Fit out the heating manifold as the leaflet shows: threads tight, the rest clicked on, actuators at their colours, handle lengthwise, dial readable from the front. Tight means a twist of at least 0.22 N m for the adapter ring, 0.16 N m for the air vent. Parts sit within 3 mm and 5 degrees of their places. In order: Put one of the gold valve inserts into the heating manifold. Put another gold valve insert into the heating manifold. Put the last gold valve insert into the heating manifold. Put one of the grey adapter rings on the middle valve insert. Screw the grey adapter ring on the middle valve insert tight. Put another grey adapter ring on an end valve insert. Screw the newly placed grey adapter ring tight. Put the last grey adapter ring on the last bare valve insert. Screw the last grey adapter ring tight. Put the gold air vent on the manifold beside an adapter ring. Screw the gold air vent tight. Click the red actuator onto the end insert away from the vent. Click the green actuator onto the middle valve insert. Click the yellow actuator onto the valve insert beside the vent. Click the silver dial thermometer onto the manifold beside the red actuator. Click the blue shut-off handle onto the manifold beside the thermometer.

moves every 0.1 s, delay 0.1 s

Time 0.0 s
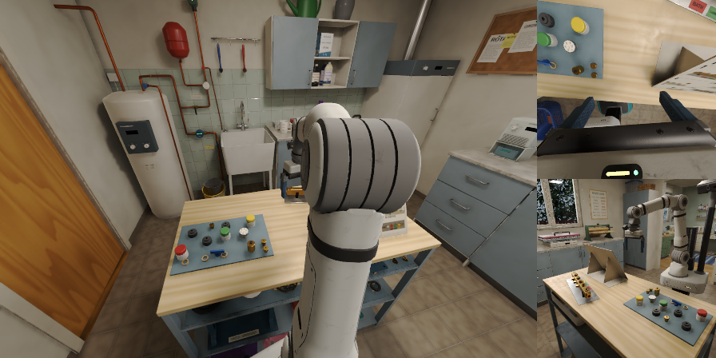C532 R529599382500600500592500539110e522523291 E476532

hold
E494501
E478504
E454509
E427514
E400519
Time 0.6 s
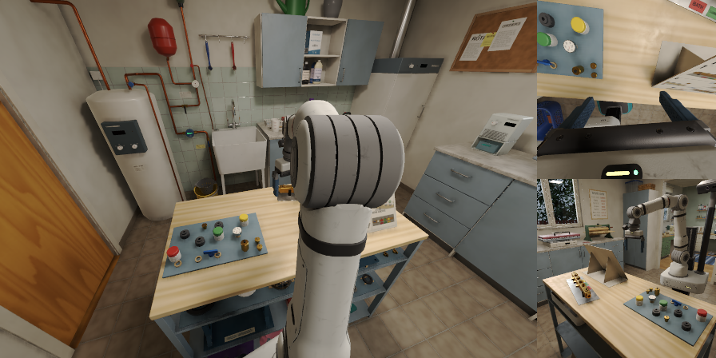C533 R517599384500600500589500546110e517523293 E472532

E376524
E355528
E339531
E328534
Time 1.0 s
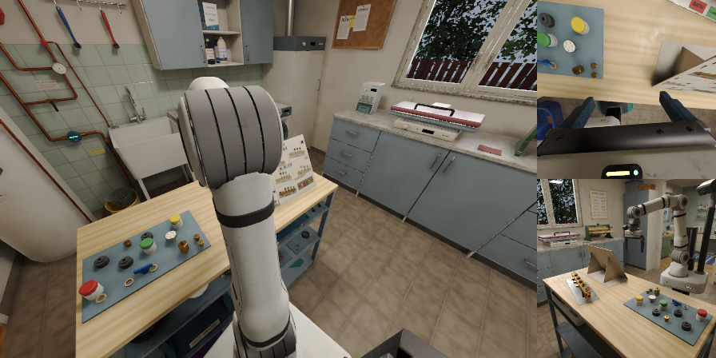C538 R443596375500600500558500582110e485520294 E445538

E322535
E322535
E327533
E338531
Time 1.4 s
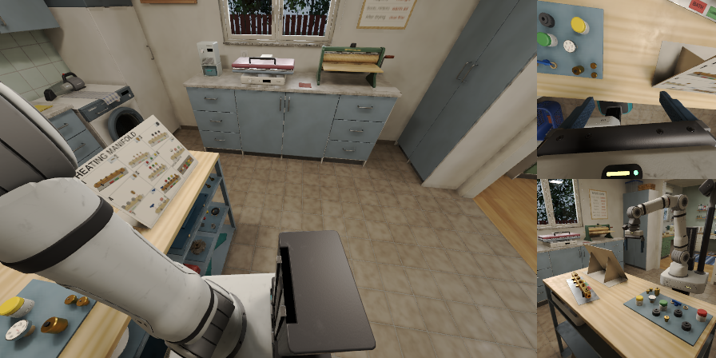C546 R357593299500600500487500599110e443517267 E402546

E354528
E375524
E399520
E427514
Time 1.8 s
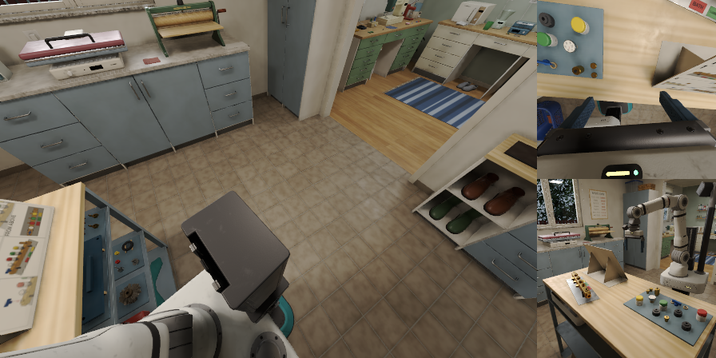C554 R343590199500600500430500571110e431514227 E365553

E456509
hold
hold
hold
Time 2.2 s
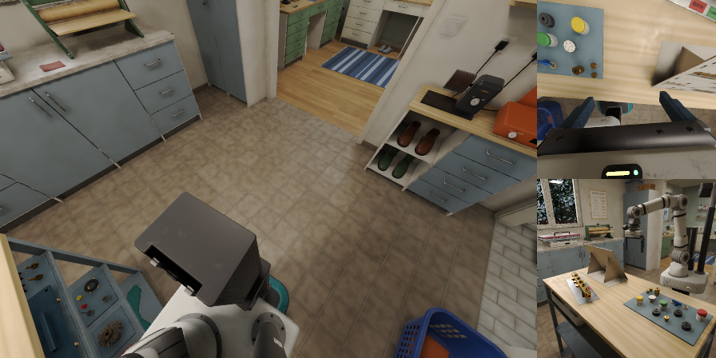C556 R356589161500600500414500551110e434513210 E351556

hold
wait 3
R500496500e500496500
R500490500e500490500
R500482500e500483500
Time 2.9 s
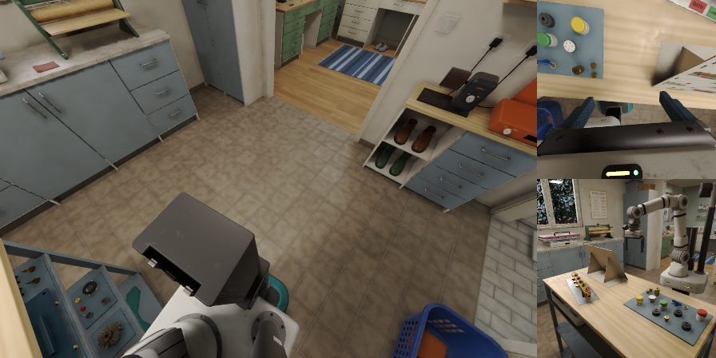C557 R356589160500600500414500550110e434513210 E350556

R500476500e501479500
R500473500e501478501
R500476500e500479500
R500479500e500479500
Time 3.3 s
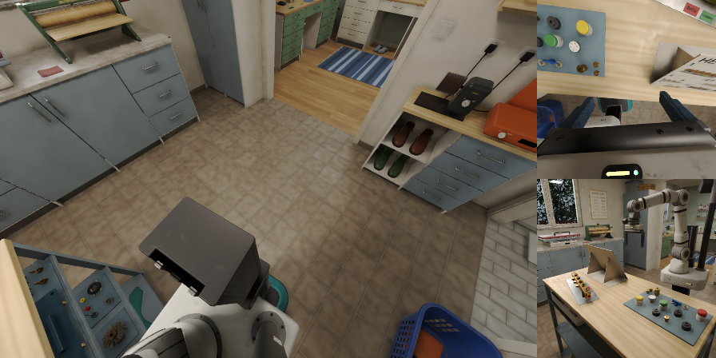C557 R356588160500600500414500550110e434513210 E350556

R500479500e500479500
R500478500e500479500
R500479500e500479500
R500480500e500479500
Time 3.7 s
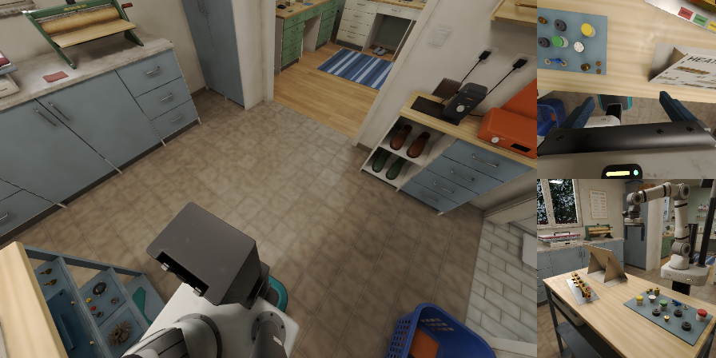C557 R356587160500600500414500550110e434513210 E350556

R500481500e500479500
R500485500e499479500
R500492500e499486500
R500498500
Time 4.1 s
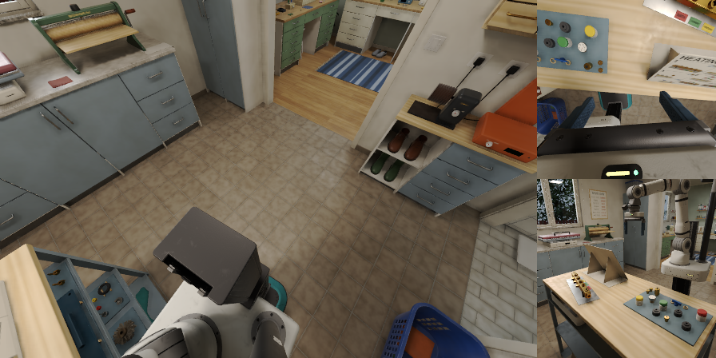C557 R356589160500600500414500550110e434513210 E350556

hold
hold
hold
hold
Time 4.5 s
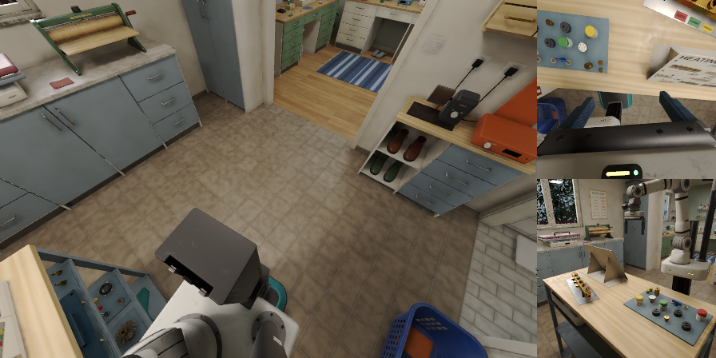C557 R356590160500600500414500550110e434513209 E350556

B496500501
B489500504
B480500508
B471500513
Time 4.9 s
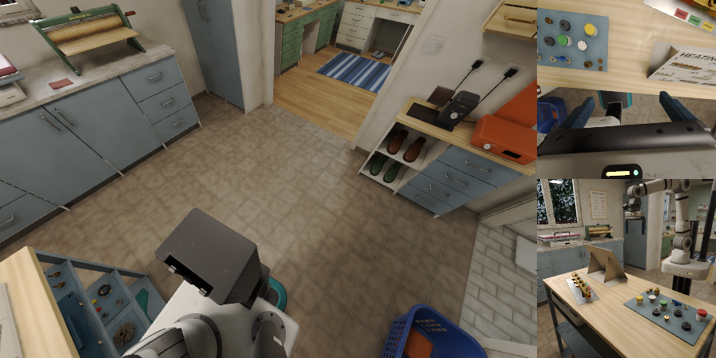C557 R356590160500600500414500550110e433513209 E350556

B463499518
B457499523
R501499501 B451499525
B447499528
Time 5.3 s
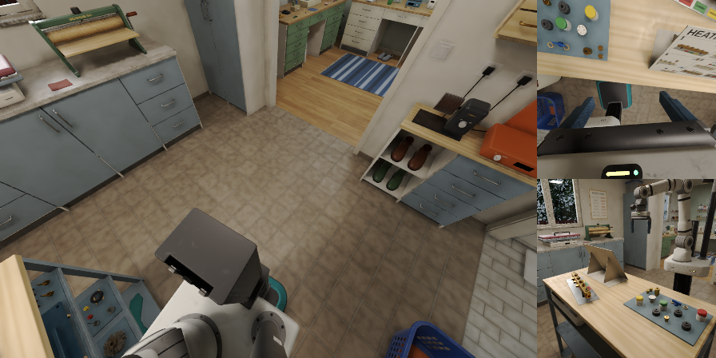C557 R356589160500600500414500550110e432513207 E350556

B445499529
B445499530
B448499531
B452498530
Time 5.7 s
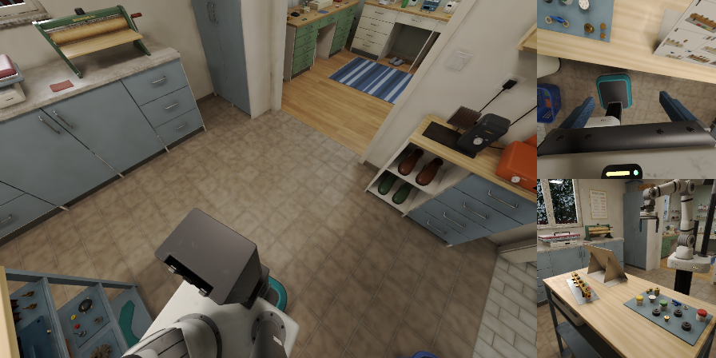C557 R356589160500600500414500550110e432513207 E350556

B456498528
B463498524
B471498520
B480497514
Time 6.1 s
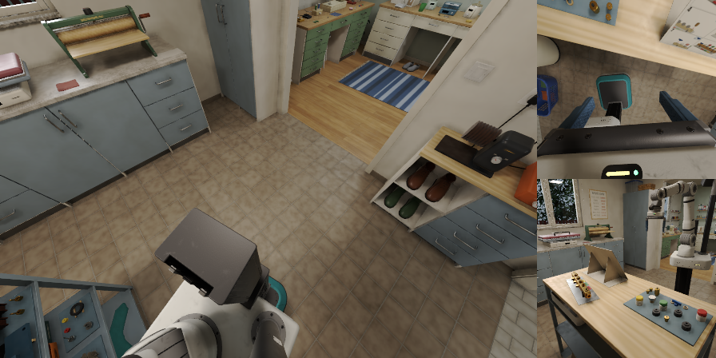C557 R356589160500600500414500550110e433513208 E350556

B489497509
B496497501
B499497492
B500497480
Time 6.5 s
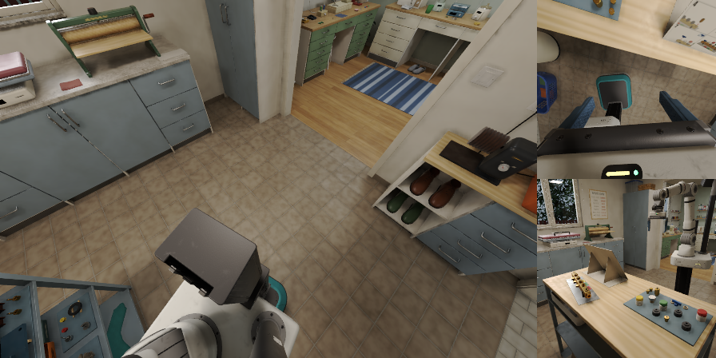C557 R356589160500600500414500550110e434513210 E350556

R500499502 B500497464
R499500502 B500496449
B500496435
B501496423
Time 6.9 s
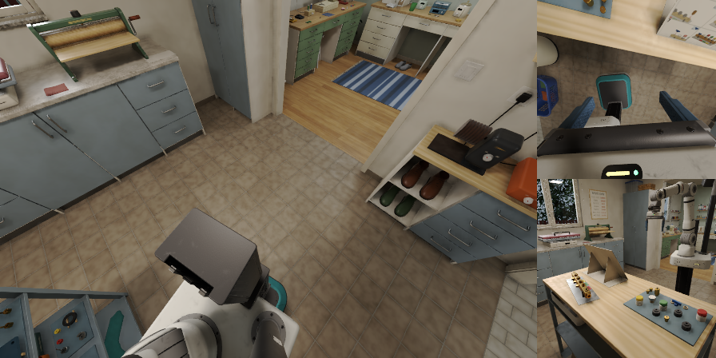C557 R356589160500600500414500550110e434513209 E350556

R499500500 B501496413
B500496404
B499495396
R501499501 B500494390
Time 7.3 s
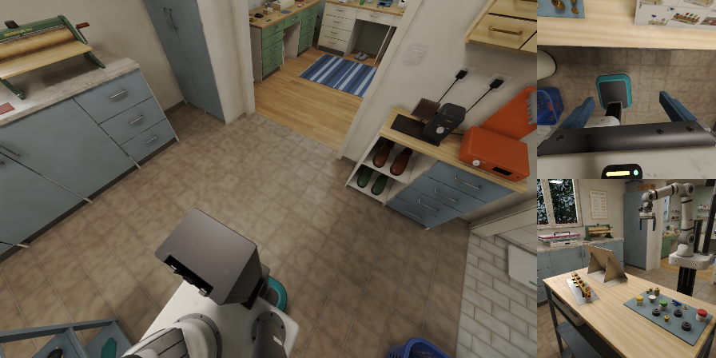C557 R356590161500600500414500550110e434513209 E350556

R499500501500501500500 B501492387
B499494388
B497494385
B500489391
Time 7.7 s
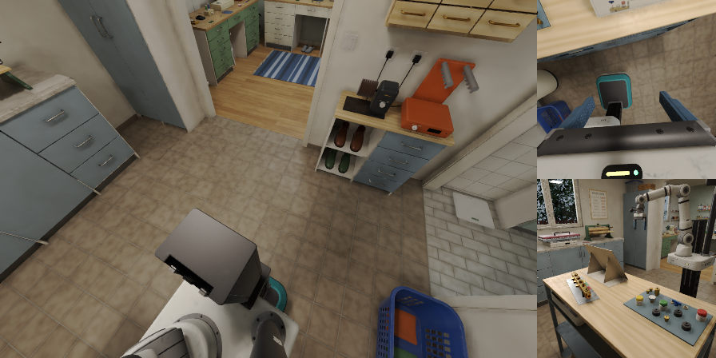C557 R356590161500600501414500551110e434514209 E350556

B500488398
B497492402
R508496502 B498489407
B500485420
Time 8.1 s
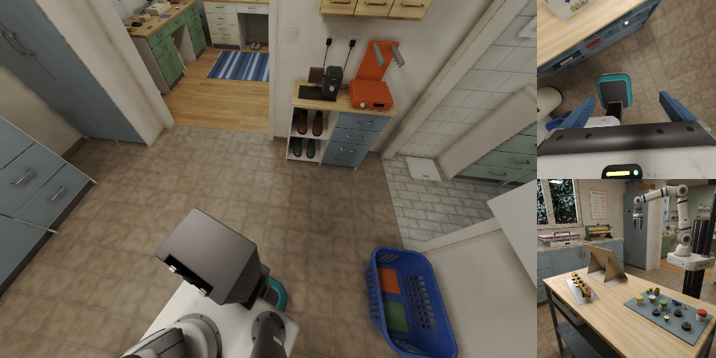C557 R355589161500600500414500551110e432513209 E350556

B501486425
R501500499 B501487432
B504485444
R498501499500499500500 B505483461
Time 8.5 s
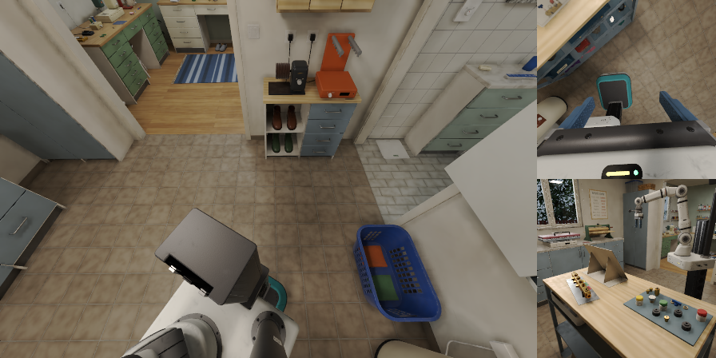C557 R356589161500600500414500551110e433513209 E350556

B503485477
R504498499
R505498500
hold
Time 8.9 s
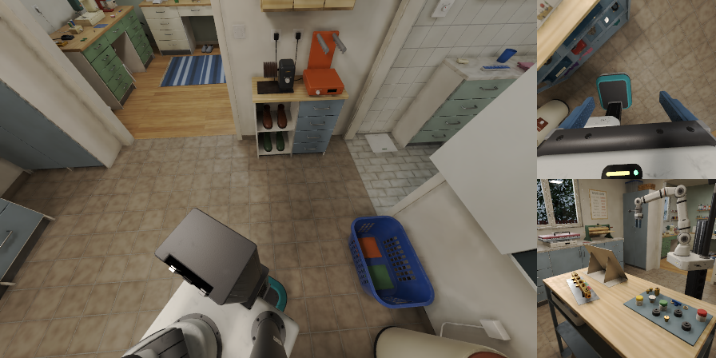C557 R356589160500600500414500550110e433513209 E350556

hold
R501499500
hold
hold
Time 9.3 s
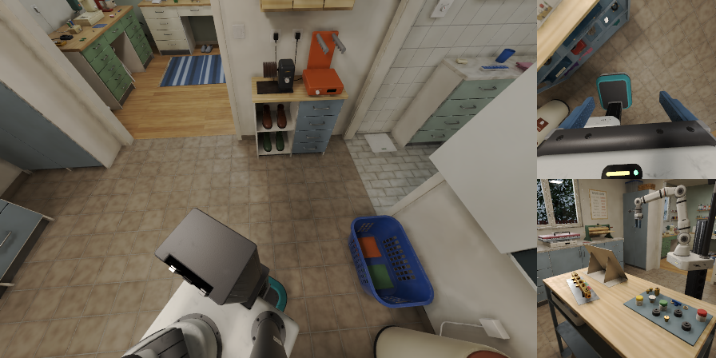C557 R356589160500600500414500550110e434513209 E350556

hold
hold
hold
B500500500 E502499
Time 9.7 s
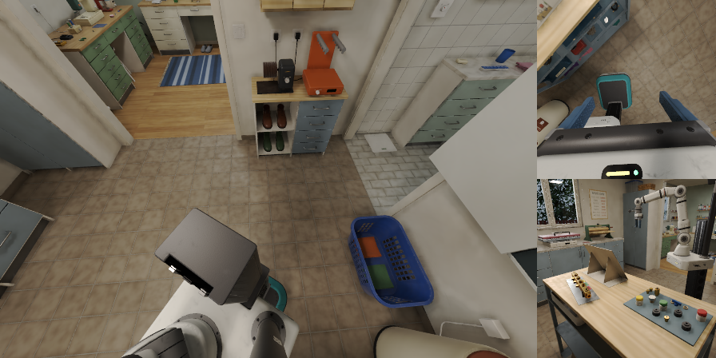C557 R356589160500600500414500550110e434513209 E350556

E511499
E529497
E553495
E578493
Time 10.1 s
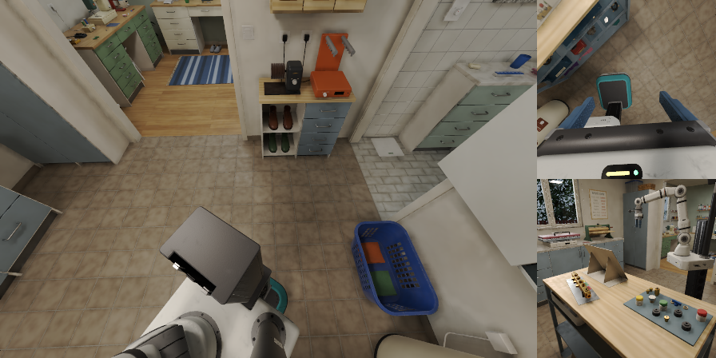C556 R352589170500600500417500556110e433513214 E354556

E602490
E624488
E644486
E660485
